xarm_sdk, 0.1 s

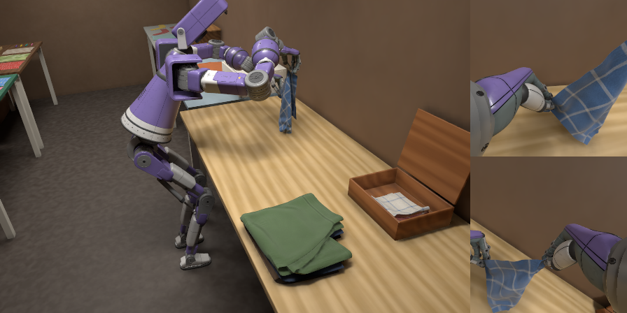R 569 -150 318, 21 2 -98, 98 7 21, 0, tips 14 43 123, 21 50 125, 5 48 126, -12 47 122. L 567 -18 161, 12 -61 -78, -99 -10 -8, 0, tips 15 -41 125, 22 -50 126, 8 -49 126, -13 -47 122. Base. Camera -161 -1705 820, 23 84 -49, 95 -29 -5
right.set_servo_cartesian([568.8, -149.8, 317.6, 167.9, -0.1, 94.0])
right.set_gripper_position(0)
right.move_thumb(13.7, 43.1, 123.5)
right.move_index(21.2, 49.7, 125.4)
right.move_middle(5.0, 48.2, 126.4)
right.move_ring(-12.2, 47.3, 121.7)
left.set_servo_cartesian([567.2, -17.9, 161.3, -174.5, -38.0, -87.5])
left.set_gripper_position(0)
left.move_thumb(15.1, -41.4, 125.2)
left.move_index(22.2, -50.4, 125.7)
left.move_middle(7.9, -49.2, 125.6)
left.move_ring(-12.9, -46.7, 121.7)
base.move(0.0, 0.0, 0.0)

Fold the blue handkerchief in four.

right.set_servo_cartesian([568.8, -149.8, 318.1, 167.9, -0.1, 94.1])
right.move_thumb(18.9, 72.7, 108.2)
right.move_index(18.9, 29.6, 115.4)
right.move_middle(4.9, 37.5, 119.9)
right.move_ring(-12.2, 47.5, 121.7)
left.set_servo_cartesian([567.0, 2.2, 179.4, -173.6, -32.2, -88.0])
left.move_thumb(19.4, -76.5, 107.4)
left.move_index(18.9, -30.0, 115.8)
left.move_middle(4.6, -39.7, 120.2)
left.move_ring(-12.9, -47.4, 121.7)
base.move(0.0, -0.1, 0.0)
